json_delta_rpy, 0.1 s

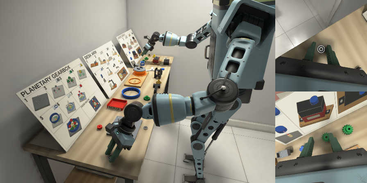R 599 -471 86, 53 -13 -84, -25 -97 0, 45. L 459 664 21, 37 39 -84, 72 -70 -1, 31. Base. Camera 234 1082 576, 23 -84 -49, -96 -27 0

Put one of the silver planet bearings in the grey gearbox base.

{"left": {"position": {"x": -0.2, "y": -0.4, "z": -0.6}}}
